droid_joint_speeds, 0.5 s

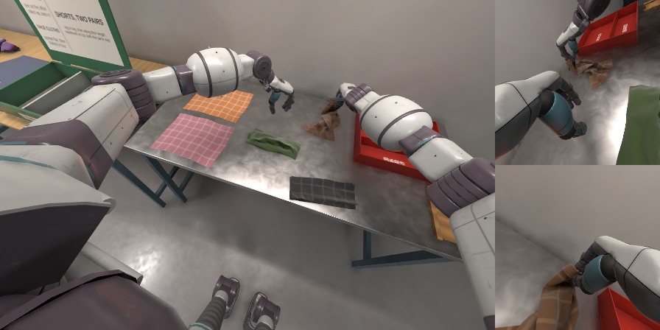R joints 85 19 -79 53 26 -34 56, 1030 -86 76, 33 3 -94, 94 9 34, 0, tips 22 53 151, 29 70 155, 6 67 153. L joints 84 40 -75 78 81 -48 -13, 846 167 102, 1 -2 -100, -70 71 -2, 44, tips 22 -26 153, 30 -90 155, 6 -91 155. Torso joints 513. Base. Head 24 57. Camera 156 28 671, 49 22 -84, 41 -91 0

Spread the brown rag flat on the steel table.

[0.00, 0.00, 0.00, 0.00, 0.00, 0.00, 0.00, 0.90, -0.004, -0.060, 0.019, 0.001, 0.036, 0.012, 0.000, 0.024, 0.007, 0.00, 0.00, 0.00, 0.00, 0.00, 0.00, 0.00, 0.63, 0.000, 0.000, 0.000, 0.000, 0.000, 0.000, 0.000, 0.000, 0.000, 0.000, 0.000, 0.000, 0.000, 0.00, 0.00]
